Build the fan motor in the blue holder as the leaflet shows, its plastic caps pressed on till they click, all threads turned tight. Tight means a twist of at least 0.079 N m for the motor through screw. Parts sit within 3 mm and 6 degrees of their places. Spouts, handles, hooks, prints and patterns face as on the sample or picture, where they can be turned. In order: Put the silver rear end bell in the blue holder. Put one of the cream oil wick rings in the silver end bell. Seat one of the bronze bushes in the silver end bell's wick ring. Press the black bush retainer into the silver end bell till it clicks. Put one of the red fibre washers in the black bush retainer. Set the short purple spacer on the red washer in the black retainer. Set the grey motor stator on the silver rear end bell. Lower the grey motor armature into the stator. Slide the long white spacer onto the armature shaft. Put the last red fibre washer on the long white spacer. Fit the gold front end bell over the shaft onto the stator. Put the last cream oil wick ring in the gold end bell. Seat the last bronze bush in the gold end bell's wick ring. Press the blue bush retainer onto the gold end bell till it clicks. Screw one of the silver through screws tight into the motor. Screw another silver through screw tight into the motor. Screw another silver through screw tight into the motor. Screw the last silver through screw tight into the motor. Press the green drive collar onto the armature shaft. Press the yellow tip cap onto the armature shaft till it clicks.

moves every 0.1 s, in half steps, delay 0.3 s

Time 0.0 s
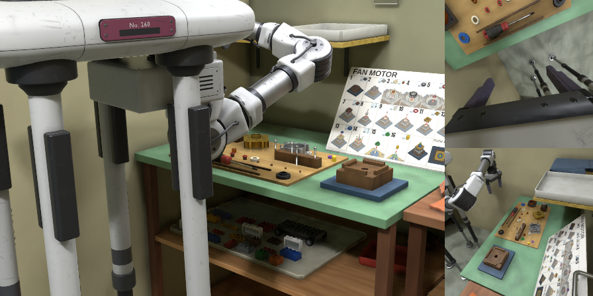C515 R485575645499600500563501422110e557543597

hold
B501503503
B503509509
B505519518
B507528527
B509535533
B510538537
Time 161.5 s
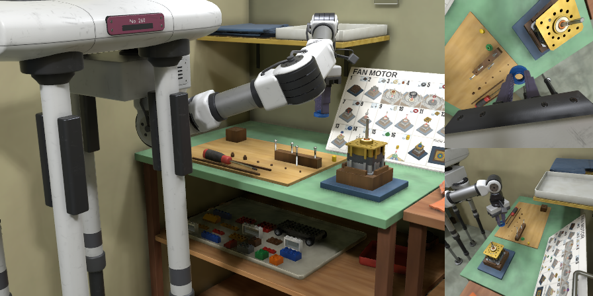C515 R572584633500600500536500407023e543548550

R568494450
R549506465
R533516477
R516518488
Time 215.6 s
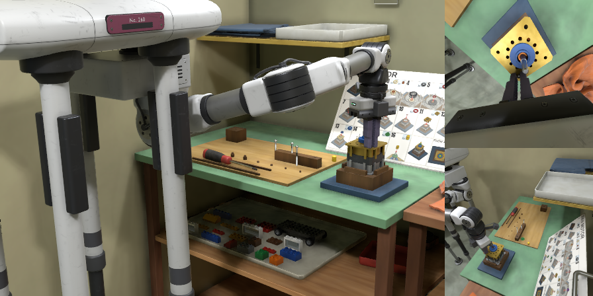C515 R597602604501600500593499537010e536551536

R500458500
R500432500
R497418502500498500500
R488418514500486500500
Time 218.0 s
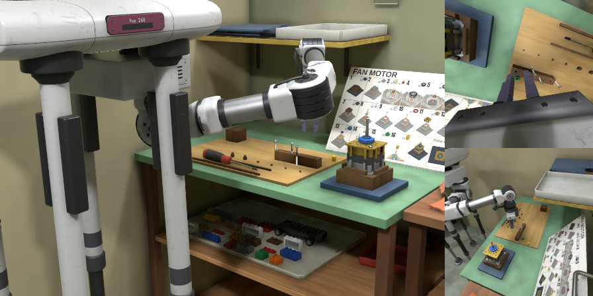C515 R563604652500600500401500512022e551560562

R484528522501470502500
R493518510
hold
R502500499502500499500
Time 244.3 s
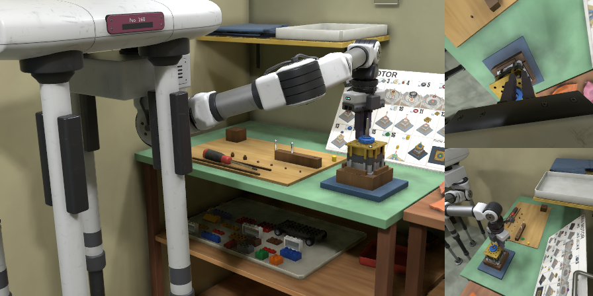C515 R596602626501600501575499567012e544551550

R500500500500386500500
R500500500500386500500
R500500500500384500500
R500500500500384500500
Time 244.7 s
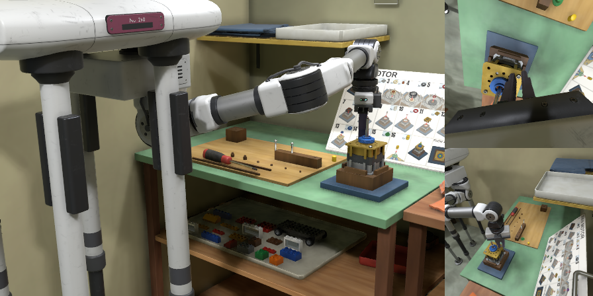C515 R596602626501600501505499600012e546556550

R500500500500384500500
R500500500500384500500
R500500500502384499500
R500500500502384499500e499502496
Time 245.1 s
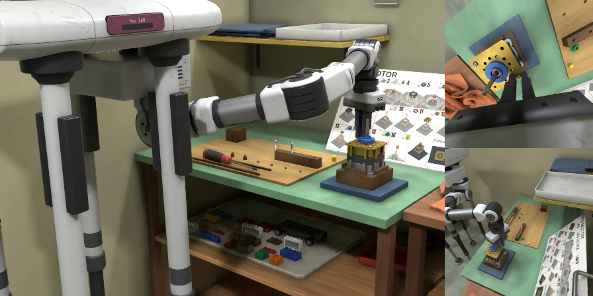C515 R596602626500600501432499573012e547559550

R499500498500384500500e497486500
R500500500499386498500
R500500500500386500500
R500500500500384500500
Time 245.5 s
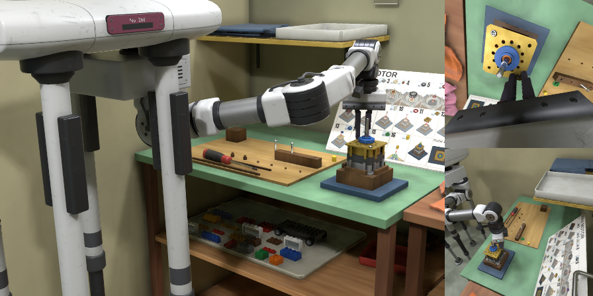C515 R596602626500600501401500512012e547561550

R500500500500384500500e500500500
R500502500500384500500e496486498
R500500500500384500500
R500500500500384500500
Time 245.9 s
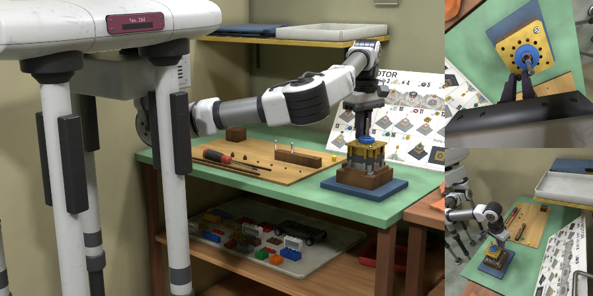C515 R596602626500600501428501431012e547560551

R500500500500384500500
R500500500502384499500
R500500500502384499500
R502500499499386498500
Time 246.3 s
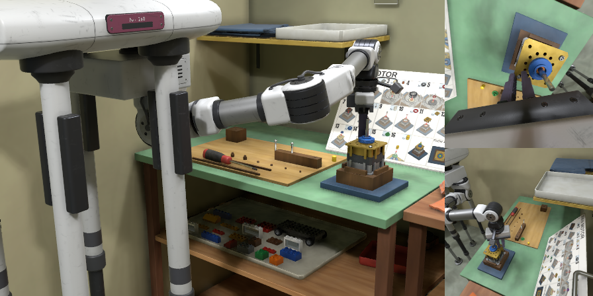C515 R596602626500600500489500401012e547560551

R500500500499392498500
R500500500500428500500
hold
hold
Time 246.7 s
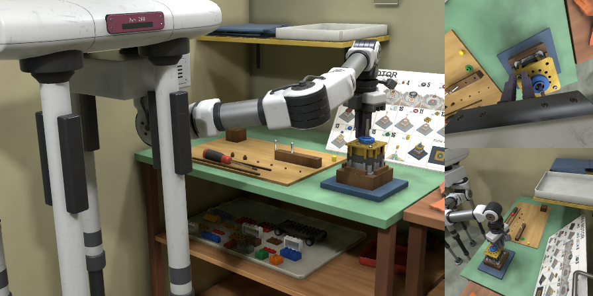C515 R596602626501600501570500428012e548563551

R500500500500500500488
hold
hold
hold
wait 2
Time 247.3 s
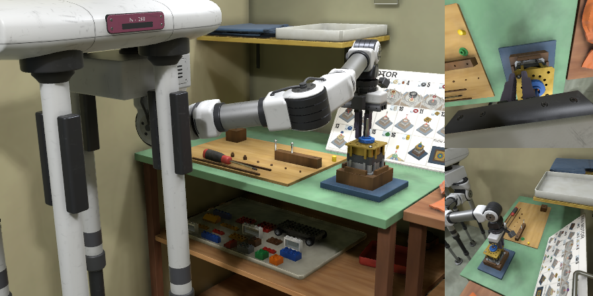C515 R596602626500600501579500439012e548563551

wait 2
R500500500500544500500
R500500500500588500500
R500500500498614501500e490464497
R500500500498616501500e489456499
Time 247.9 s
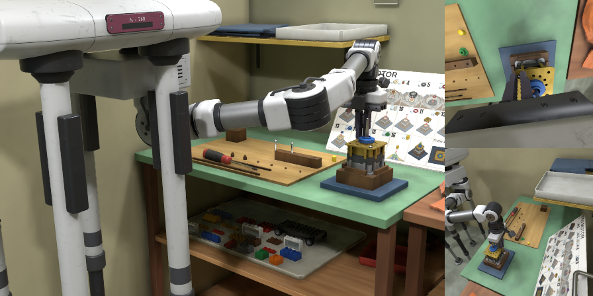C515 R596602626500600501579500438008e548563551

R500500500500616500500
R500500500500616500500
R500500500500614500500
R500500500500614500500
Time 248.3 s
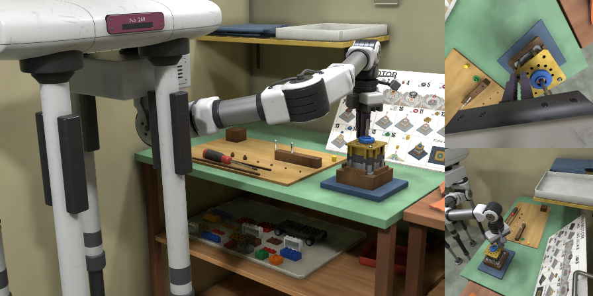C515 R596602626500600501513501401008e546557550

R500500500500616500500
R500500500501616502500e498486504
R500500500501616502500
R500500500501616502500
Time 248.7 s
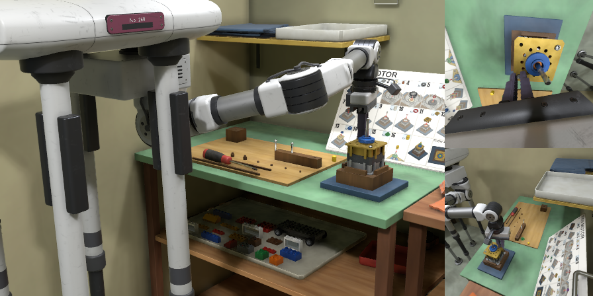C515 R596602626501600501447501415008e545554550

R500500500500616500500
R500500500498616501500
R500500500498616501500
R500500500500614500500e497488502
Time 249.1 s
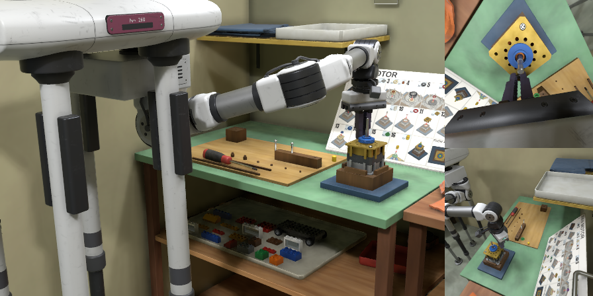C515 R596602626501600501401501489008e544549550

R500500500500614500500
R500498500500616500500e504510499
R500498500500616500500
R501498502501616502500
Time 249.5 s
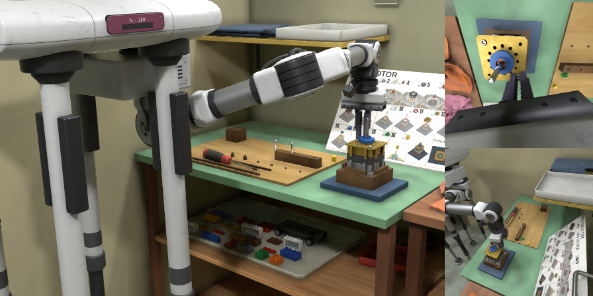C515 R596602625501600501422500563008e543546551

R500498500501616502500e501502502
R500498500500616500500e503510498
R500498500500616500500
R500498500500616500500e501502502
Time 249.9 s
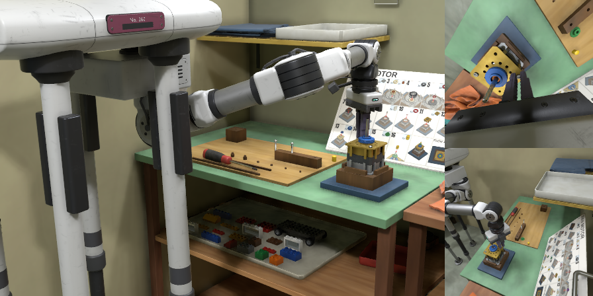C515 R596602625501600501481499598008e543546551

R500498500500616500500
R500498500500614500500e498496501
R500498500500614500500e503504500
R500498500500616500500
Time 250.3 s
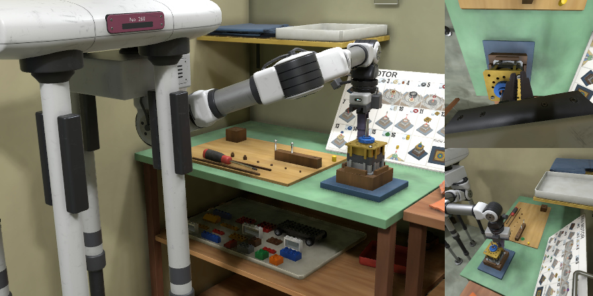C515 R596602625501600501564499576008e543547551

R500498500501616502500e498494501
R500498500501608502510
R500498500500572500504
R500500500500524500500
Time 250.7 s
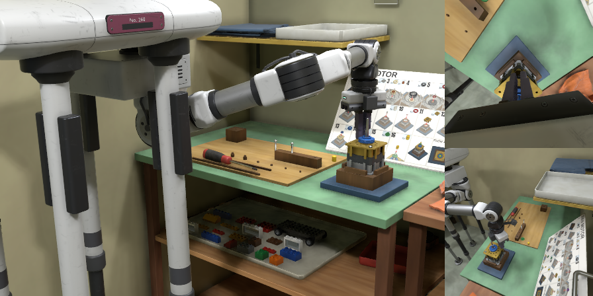C515 R596602625501600500600499508008e543546551

R500500500500462500500
R500500500500414500500
R500500500500390500500
R500500500500384500500
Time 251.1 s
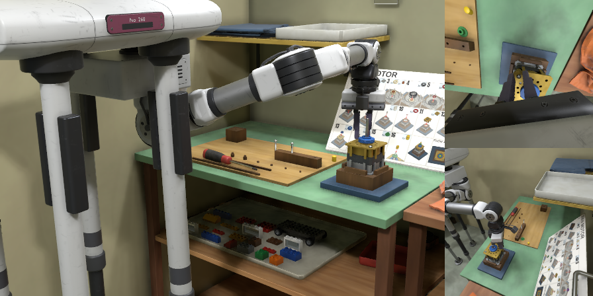C515 R596602626501600501595500470013e543545551

R500502500500384500500
R500502500499384498500
R500500500499384498500
R500500500500384500500
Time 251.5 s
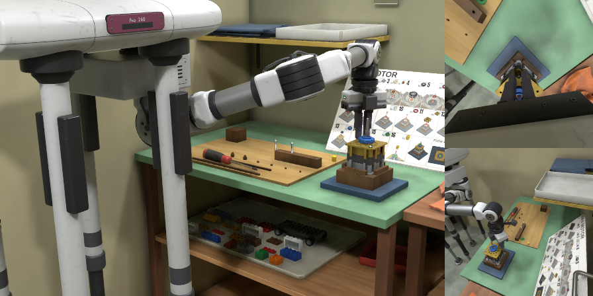C515 R596602626500600501595499533012e544549551

R500500500500384500500
R500500500500384500500
R500500500499384498500
R500500500500386500500
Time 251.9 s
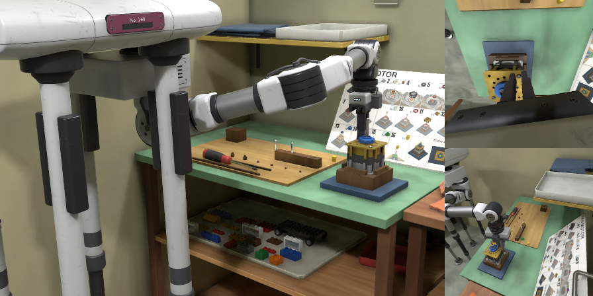C515 R596602626500600501533499594012e545554550

R500500500500386500500
R500500500500384500500
R500500500502384499500
R500500500500384500500
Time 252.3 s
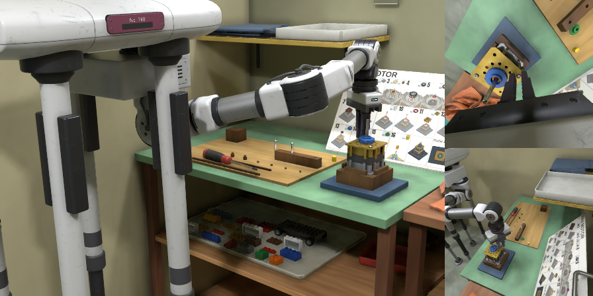C515 R596602626500600501456500590012e546557550

R500500500500384500500
R498500501500384500500e500492503
R500502500500386500500
R502498499500386500500
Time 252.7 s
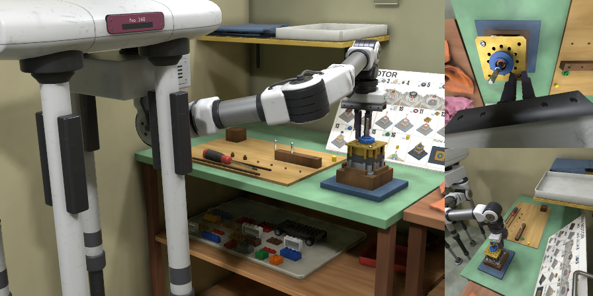C515 R596602626500600501405500532012e547560551

R500500500500384500500
R500500500502384499500
R500500500500384500500e496490498
R502500499500384500500
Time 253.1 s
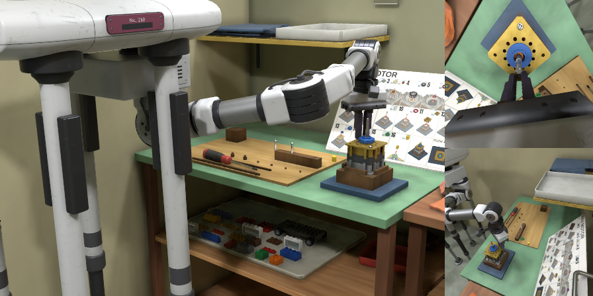C515 R596602626500600501407500464012e547560551

R500500500499384498500
R500502500500384500500
R500500500500384500500
R500500500500384500500
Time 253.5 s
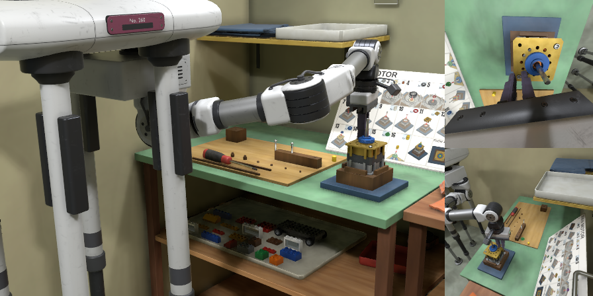C515 R596602626500600501461501408012e547559551

R500500500500384500500
R500500500500392500500
R500500500500430500500
R500500500500470500500
